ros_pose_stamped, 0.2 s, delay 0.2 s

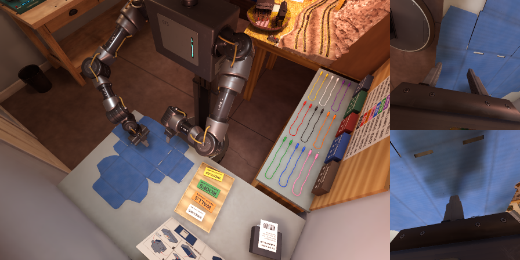R 477 -14 33, -2 26 -96, -100 -4 1, 0. L 354 79 46, 23 -15 -96, 97 3 23, 60. Base. Camera 663 536 1088, -36 -32 -88, -63 78 -3
right_pose: {position: {x: 0.4766, y: -0.0139, z: 0.0326}, orientation: {x: -0.714, y: 0.687, z: 0.100, w: 0.090}}
right_gripper: {position: 0.0000}
left_pose: {position: {x: 0.3541, y: 0.0788, z: 0.0465}, orientation: {x: 0.694, y: 0.706, z: 0.028, w: 0.135}}
left_gripper: {position: 0.0604}
base: {forward: 0.0000, left: 0.0000, turn_left: 0.000}

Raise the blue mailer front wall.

right_pose: {position: {x: 0.4786, y: -0.0094, z: 0.0159}, orientation: {x: -0.713, y: 0.688, z: 0.098, w: 0.097}}
left_pose: {position: {x: 0.3243, y: 0.0404, z: 0.0393}, orientation: {x: 0.696, y: 0.701, z: 0.033, w: 0.152}}
base: {forward: 0.0001, left: 0.0000, turn_left: 0.000}
